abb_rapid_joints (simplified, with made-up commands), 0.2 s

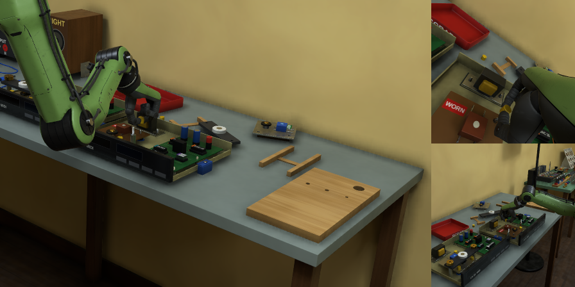R joints 0 20 110 -75 32, 487 -300 39, 5 -3 -100, 90 -43 5, 0, tips 18 38 104, 18 58 108, 7 45 63, -10 43 56. Torso joints 749. Base. Camera -1130 -915 682, 90 23 -37, 28 -96 8
MoveAbsJ [0.3,20.1,110.1,-74.9,31.7], v10, fine, tool0;
g_MoveTo 0.0;
Set_thumb [18.0,37.5,104.1];
Set_index [18.3,57.7,108.1];
Set_middle [6.6,45.1,62.7];
Set_ring [-9.9,43.0,55.7];
Set_torso [749.5];
Set_base [0.0,0.0,0.0];

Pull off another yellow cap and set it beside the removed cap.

MoveAbsJ [0.7,20.6,112.3,-78.0,32.8], v80, fine, tool0;
Set_thumb [20.5,57.5,93.6];
Set_index [23.8,34.2,91.1];
Set_middle [6.7,45.1,62.6];
Set_ring [-9.8,42.1,56.4];
Set_base [-0.1,0.0,0.0];
